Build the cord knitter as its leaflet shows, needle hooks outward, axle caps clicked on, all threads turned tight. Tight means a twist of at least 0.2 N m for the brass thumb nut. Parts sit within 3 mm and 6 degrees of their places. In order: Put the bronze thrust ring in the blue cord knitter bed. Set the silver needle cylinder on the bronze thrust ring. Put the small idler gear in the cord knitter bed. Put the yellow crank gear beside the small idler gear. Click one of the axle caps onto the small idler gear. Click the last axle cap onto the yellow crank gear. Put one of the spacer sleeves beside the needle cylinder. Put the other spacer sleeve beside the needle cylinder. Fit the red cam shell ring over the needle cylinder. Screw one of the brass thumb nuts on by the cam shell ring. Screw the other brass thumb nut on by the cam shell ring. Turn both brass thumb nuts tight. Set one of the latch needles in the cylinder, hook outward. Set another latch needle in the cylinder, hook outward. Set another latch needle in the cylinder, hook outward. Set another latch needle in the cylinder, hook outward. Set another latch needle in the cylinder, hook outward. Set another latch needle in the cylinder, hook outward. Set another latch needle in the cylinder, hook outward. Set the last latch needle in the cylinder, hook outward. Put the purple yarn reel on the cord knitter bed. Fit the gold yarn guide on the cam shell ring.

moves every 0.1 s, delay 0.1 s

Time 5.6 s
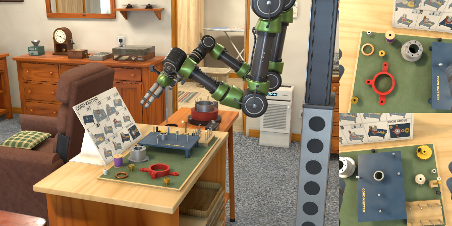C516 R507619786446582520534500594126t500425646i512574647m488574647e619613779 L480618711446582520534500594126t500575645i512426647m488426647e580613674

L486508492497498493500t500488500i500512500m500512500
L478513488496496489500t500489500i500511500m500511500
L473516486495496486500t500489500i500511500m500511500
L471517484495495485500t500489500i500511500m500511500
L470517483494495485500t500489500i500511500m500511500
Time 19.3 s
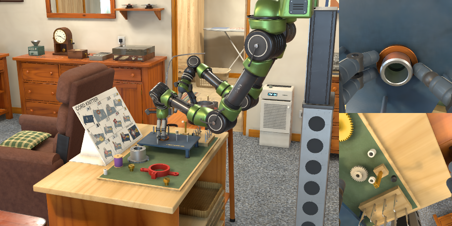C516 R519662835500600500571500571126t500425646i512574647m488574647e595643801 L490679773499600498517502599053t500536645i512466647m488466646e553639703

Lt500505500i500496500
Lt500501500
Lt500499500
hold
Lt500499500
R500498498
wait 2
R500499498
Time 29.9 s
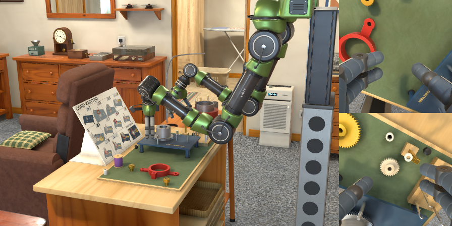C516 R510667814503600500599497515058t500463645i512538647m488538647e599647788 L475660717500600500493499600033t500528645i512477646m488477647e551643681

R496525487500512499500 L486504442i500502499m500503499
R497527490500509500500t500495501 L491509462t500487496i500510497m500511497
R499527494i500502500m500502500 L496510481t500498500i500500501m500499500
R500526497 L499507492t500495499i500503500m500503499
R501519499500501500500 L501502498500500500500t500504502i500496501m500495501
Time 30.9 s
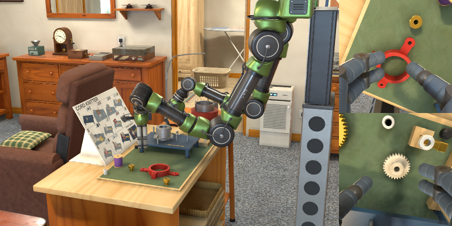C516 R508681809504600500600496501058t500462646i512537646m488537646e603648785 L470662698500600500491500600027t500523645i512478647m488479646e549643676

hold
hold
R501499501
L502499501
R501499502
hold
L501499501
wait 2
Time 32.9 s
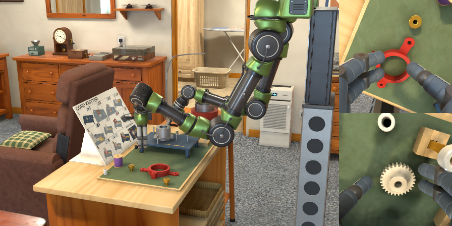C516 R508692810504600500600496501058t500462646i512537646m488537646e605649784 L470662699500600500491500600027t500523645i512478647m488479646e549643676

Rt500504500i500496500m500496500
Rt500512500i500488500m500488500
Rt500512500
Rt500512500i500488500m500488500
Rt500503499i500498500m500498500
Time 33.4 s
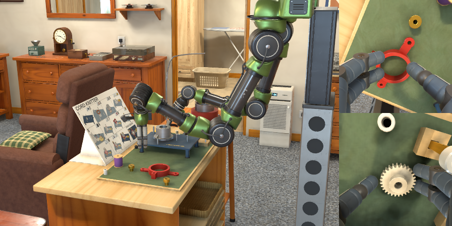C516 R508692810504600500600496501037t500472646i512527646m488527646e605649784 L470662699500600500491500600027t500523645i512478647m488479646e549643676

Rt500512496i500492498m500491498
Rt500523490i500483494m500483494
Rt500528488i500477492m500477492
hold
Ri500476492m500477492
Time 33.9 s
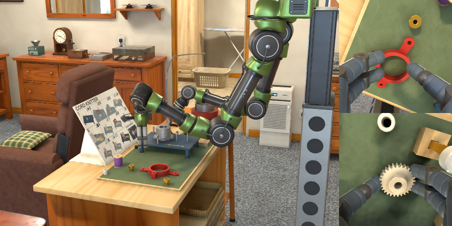C516 R508692810504600500600496501032t500476644i512525646m488525646e605649784 L470662699500600500491500600027t500523645i512478647m488479646e549643676

Rt500526489
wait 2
R501489500
R501477500
R501457498
R501443495500497500500
R500434484500491500500
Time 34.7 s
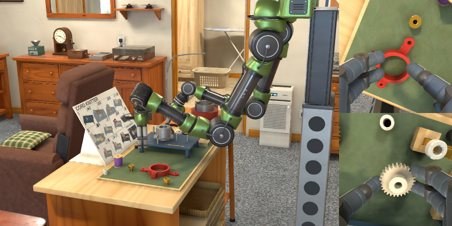C516 R508682809504600500600496501032t500476644i512525646m488525646e603648784 L470662699500600500491500600027t500523645i512478647m488479646e549643676

R500433471500483500500
R499440455500474500500
R499449442500466500500
R499457433500461500500
R499463428500458499500
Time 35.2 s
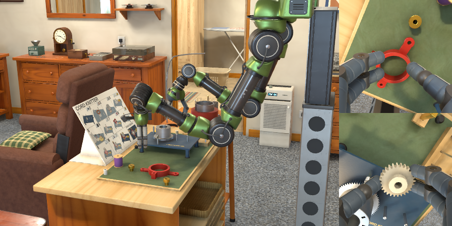C516 R507661796504600502596496528032t500476644i512525646m488525646e597647784 L470662699500600500491500600027t500523645i512478647m488479646e549643676

R498475427500457499500
R498491429499458499500
R499517445499467500500
R500539464499479500500
R501547482499489500500
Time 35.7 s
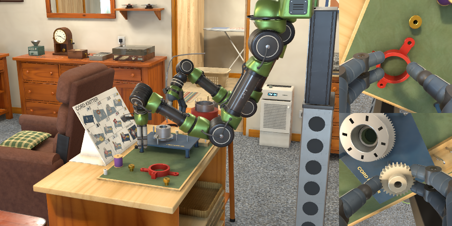C516 R506658769503600504567495574031t500476644i512526647m488524646e591645778 L470662698500600500491500600027t500523645i512478647m488479646e549643676

R501542493t500526490i500475491
R501527498
hold
L501499500
hold
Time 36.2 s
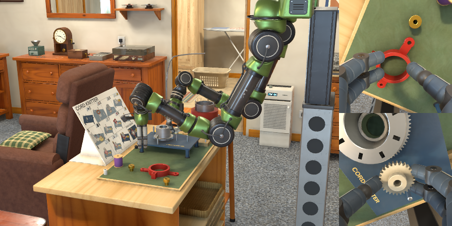C516 R506669767503600503564495577031t500476644i512526647m488523646e595646778 L470662699500600500491500600027t500523645i512478647m488479646e549643676

hold
R502501500
R503502500
R503505500
R502507500
R502512500
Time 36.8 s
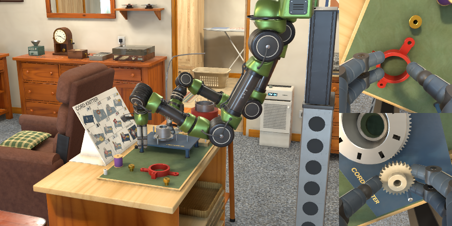C516 R506670767503600503564496577031t500476644i512526647m488523646e596646777 L470662699500600500491500600027t500523645i512478647m488479646e549643676

R501516500
R502520500
R501521500
R501517500
R501511500t500519493i500481493m500484494
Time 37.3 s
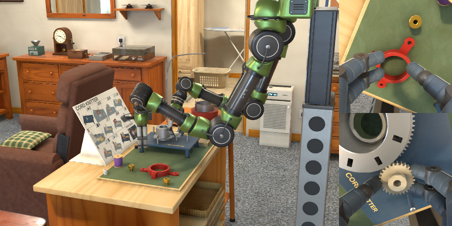C516 R507677767503600503564496577031t500476644i512526647m488524646e599647777 L470662699500600500491500600027t500523645i512478647m488479646e549643676

R501505500t500507498i500493498m500494498
Rt500499500i500501500m500501500
Rt500498500i500502500m500502500
Rt500497500i500503500m500503500
Rt500496500i500504500m500504500
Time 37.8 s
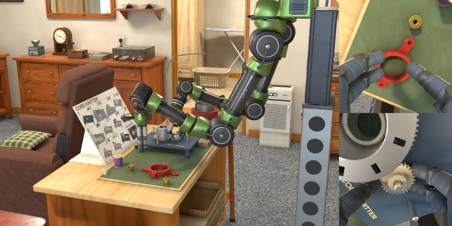C516 R507679767503600503564496577036t500474644i512528647m488526646e599647777 L470662699500600500491500600027t500523645i512478647m488479646e549643676

Rt500493501i500505500m500507500
Rm500505500
Ri500502500
hold
hold
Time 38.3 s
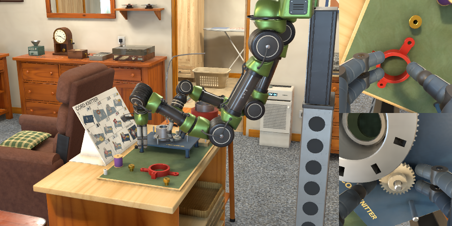C516 R507680767503600503564496577049t500467645i512533647m488532646e599647777 L470662699500600500491500600027t500523645i512478647m488479646e549643676

R501500501
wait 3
R501489500
R502476500
R501455500
R501440501500499500500
R500431503500494500500
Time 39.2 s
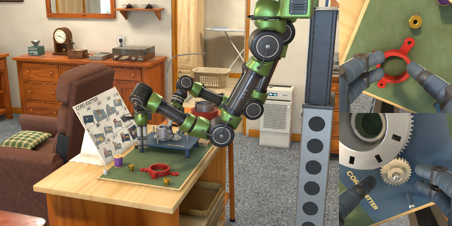C516 R507672767503600503564496577049t500467645i512533647m488532646e598647777 L470662699500600500491500600027t500523645i512478647m488479646e549643676

R500431506500487503500t500495500i500504500m500505500
R499445511502477515500t500487500i500513500m500513500
R499463515503469531500t500484500i500516500m500516500
R500482518507465545500i500512500
R501494519511463552500m500506500
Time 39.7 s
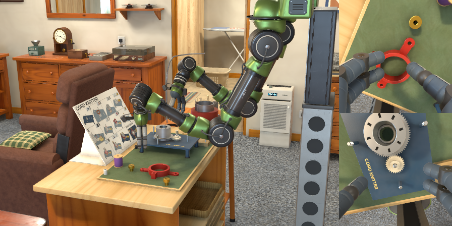C516 R505651770484599504544504590075t500453645i512545647m488545646e591645779 L469662698500600500491500600027t500523645i512478647m488479646e549643676

R499502521519460545500t500498500
R496508524529456535500
R492512527539453526500
R490516529546451520500
R489516529551451515500
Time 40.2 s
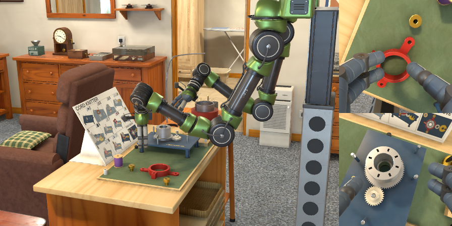C516 R503652779434575507489482598082t500450645i512549647m488549646e611650780 L470662699500600500491500600027t500523645i512478647m488479646e549643676

R490516530554452509500
R490515530557453503500
R490515531558454498500
R489515531559454494500
R489516531559455491500
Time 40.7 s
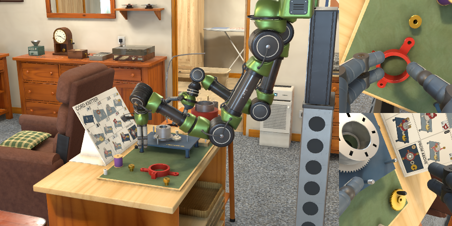C516 R498658791422562510446426539082t500450645i512549647m488549646e608650780 L470662699500600500491500600027t500523645i512478647m488479646e549643676

R489515531558454488500
R489515532557454485500
R488514532554453480500
R488514532551452475500
R487513532547450472500
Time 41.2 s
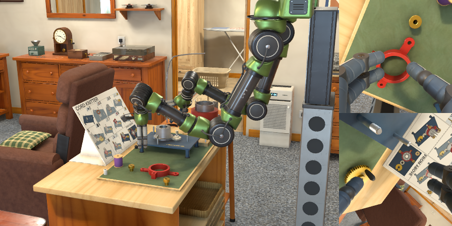C516 R493665805429570511440449439082t500450645i512549647m488549646e602648780 L470662699500600500491500600027t500523645i512478647m488479646e549643676

R487513532544448470500
R487513532540445470500
R487514532537442470500
R488514532532441471500
R488513532526440472500
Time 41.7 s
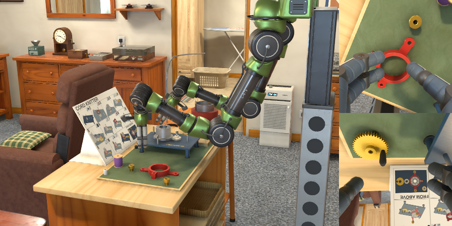C516 R488670816452587510487504401082t500450645i512549647m488549646e596646781 L470662699500600500491500600027t500523645i512478647m488479646e549643676

R488512531515442467500
R488511528506446462500
R489512523500456464500
R492515517498467472500
R497512510498480484500
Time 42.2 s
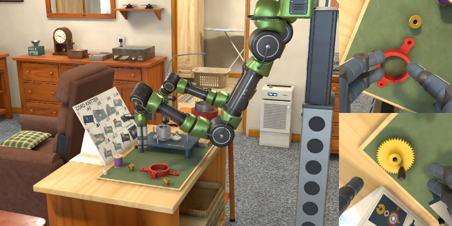C516 R484677827494600500562504422082t500450645i512549647m488549646e580638790 L469662699500600500491500600027t500523645i512478647m488479646e549643676

hold
hold
hold
R501500500
hold
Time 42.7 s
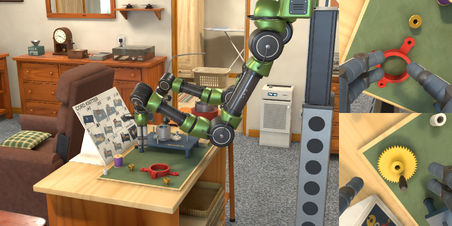C516 R484679828501600499569499428082t500450645i512549647m488549646e578636791 L470662699500600500491500600027t500523645i512478647m488479646e549643676

R500501500
R501508499500499500500
R502516499
R502524499
R501528499
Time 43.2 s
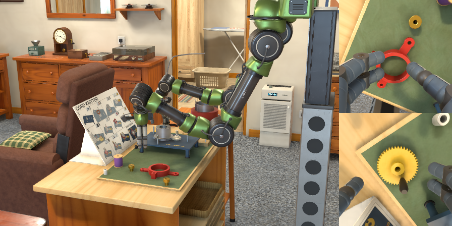C516 R484682828501600499569499428082t500450645i512549647m488549646e578637791 L470662699500600500491500600027t500523645i512478647m488479646e549643676

R501527500
R501523500
R501517500
R501510500
R501505500500500500500
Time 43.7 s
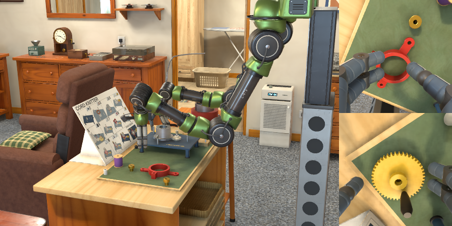C516 R484691828501600499570499428082t500450645i512549647m488549646e579637791 L470662699500600500491500600027t500523645i512478647m488479646e549643676

hold
hold
Rt500505500i500496500m500496500
Rt500512500i500488500m500488500
Rt500512500m500488500
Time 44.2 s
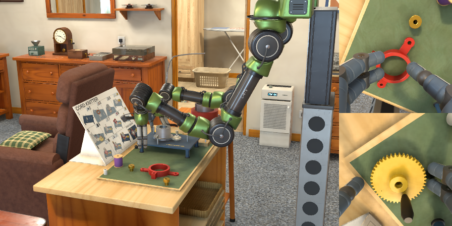C516 R484692828501600499570498428077t500452645i512547647m488547646e579637791 L470662699500600500491500600027t500523645i512478647m488479646e549643676

Rt500512500i500488500m500488500
Rt500503500i500498500m500498500
Rt500514498i500490499m500490499
Rt500525493i500482496m500481496
Rt500531490i500476494m500476494
Rt500529491
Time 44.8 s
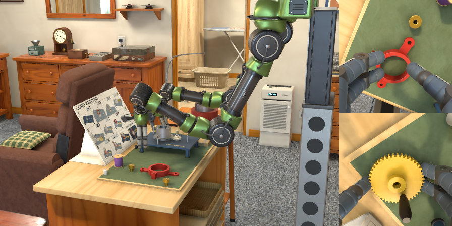C516 R484692828501600499569498428057t500464645i512538647m488538647e579637791 L470662699500600500491500600027t500523645i512478647m488479646e549643676

Rt500530491i500473494m500473494
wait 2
R501488500
R501475500
R501456500
R502441498500503501500
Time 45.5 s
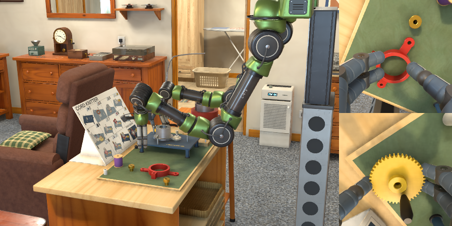C516 R484687828501600499569499428057t500464645i512538647m488538647e578637791 L470662699500600500491500600027t500523645i512478647m488479646e549643676

R506436493501514506500
R510439486502526513500
R515456480502537527500
R518471476501543538500
R520487473496549540500
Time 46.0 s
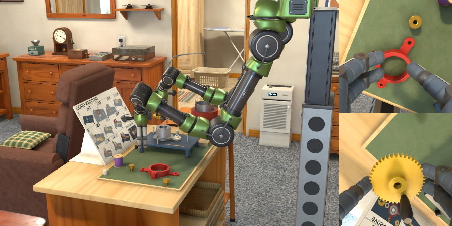C516 R486667824485599503548510413057t500464645i512538647m488538647e581639789 L470662699500600500491500600027t500523645i512478647m488479646e549643676

R521494471488554537500
R520499469479557532500
R520501468471558530500
R520502467465557530500
R522503467461556529500
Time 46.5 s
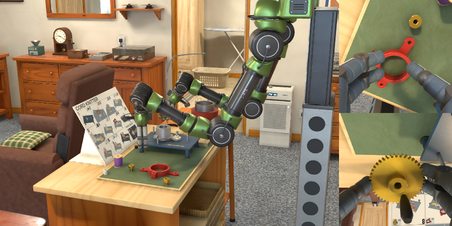C516 R493665811443582511467490406056t500464645i512538647m488538647e600648780 L470662699500600500491500600027t500523645i512478647m488479646e549643676

R522502466456553529500
R523502466453551527500
R522502466449549522500
R522502466445547516500
R521502466442546512500
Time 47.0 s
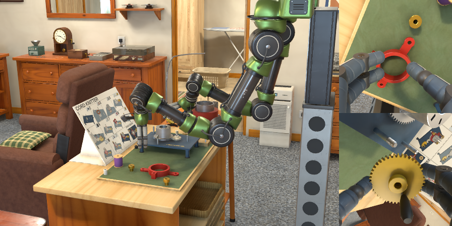C516 R500666798425566512436434460056t500464645i512538647m488538647e609650778 L470662699500600500491500600027t500523645i512478647m488479646e549643676

R520502466441545508500
R520501465440545504500
R520500465440545501500
R520500466441546495500
R519499466443547489500
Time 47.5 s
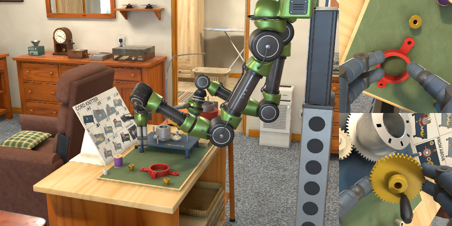C516 R508667784426567507451439562056t500464645i512538647m488538647e619651778 L470662699500600500491500600027t500523645i512478647m488479646e549643676

R518499466446549484500
R518500466449551481500
R517500466455552479500
R517500468461552475500
R514499471472550466500
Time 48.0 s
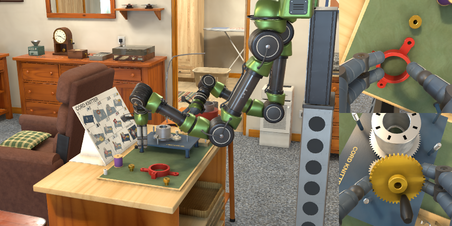C516 R514667771447585501504501600056t500464645i512538647m488538647e624651777 L470662699500600500491500600027t500523645i512478647m488479646e549643676

R511499474482545456500
R507502479490538456500
R505506483496531462500
R504506489499521475500
hold
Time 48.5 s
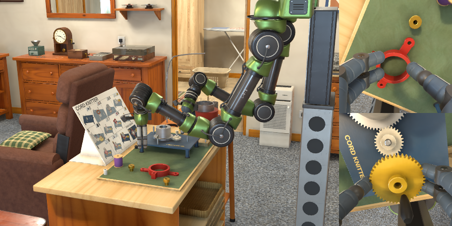C516 R518669763493600501551503586056t500464645i512538647m488538647e611650777 L469662699500600500491500600027t500523645i512478647m488479646e549643676

R503500497500505495500
hold
hold
R501500501
hold
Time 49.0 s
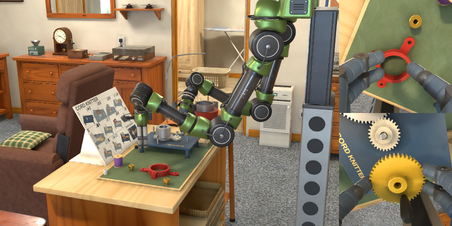C516 R519670762501600501557499582056t500464645i512538647m488538647e607649777 L470662699500600500491500600027t500523645i512478647m488479646e549643676

hold
R502500501
hold
hold
R501500501
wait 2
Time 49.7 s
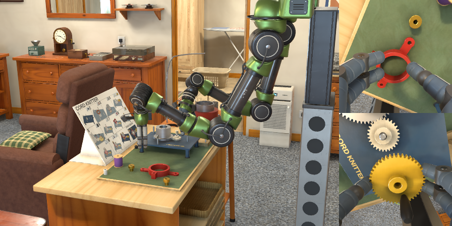C516 R519670762501600501557499582056t500464645i512538647m488538647e607649777 L470662699500600500491500600027t500523645i512478647m488479646e549643676

R502501500
R502502500
R502504500
R501506500
R501511500
R501516500
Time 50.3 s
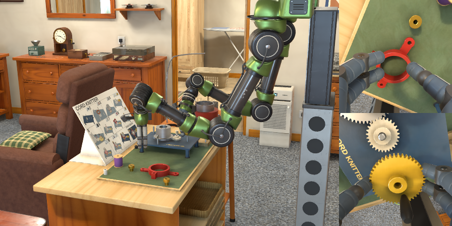C516 R519672762501600501557499582056t500464645i512538647m488538647e608650777 L470662699500600500491500600027t500523645i512478647m488479646e549643676

R501521501
R501522501
R501518501
R501511500t500522495i500479496m500479496
Rt500508499i500493499m500493499
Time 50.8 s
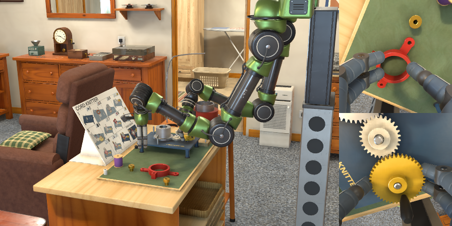C516 R519678763501600501557499582056t500464645i512538647m488538647e610650777 L470662699500600500491500600027t500523645i512478647m488479646e549643676

R501502500t500499500i500501500m500501500
Rt500498500i500502500m500502500
Rt500497500i500503500m500503500
Rt500497500i500504500m500504500
Rt500493500i500505500m500505500
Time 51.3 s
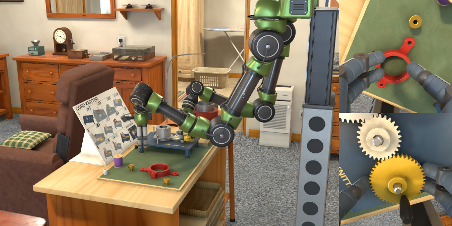C516 R519680762501600501557499582062t500461645i512541647m488541646e611650777 L470662699500600500491500600027t500523645i512478647m488479646e549643676

Rt500495500i500503500m500503500
Ri500501500m500501500
Rt500499501
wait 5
R501499500
hold
hold
R501491500 L500501509
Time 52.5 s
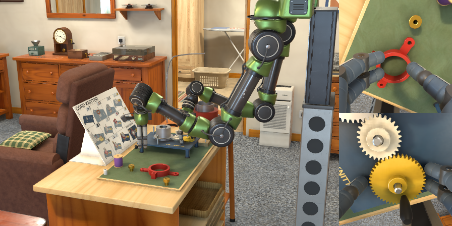C516 R519680762501600501557499582072t500455646i512544647m488544647e611650777 L470662699500600500491500600027t500523645i512478647m488479646e549643676

R501482500 L498503520500502500500
R501468500 L495507538499504500500
R501460504t500504500i500496500m500496500 L492510553499505500500
R504464523t500511500i500488500m500488500 L490513567499506500500
R509477545501500499500t500512500i500488500m500488500 L488514575499507501500
